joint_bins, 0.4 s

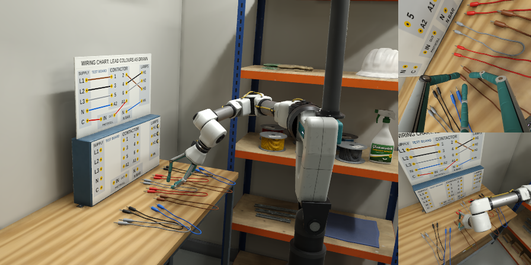R joints 88 69 -94 128 -130 75 77, 522 -272 925, 56 -11 -82, -81 15 -57, 27, tips 0 -20 199, 17 10 200, -17 10 200. Torso joints 364. Base. Camera 270 1229 1525, 10 -97 -24, -99 -11 5

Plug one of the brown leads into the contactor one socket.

126 127 128 125 126 126 128 39 128 128 128 128 128 128 128 128 128 128 128 128 128
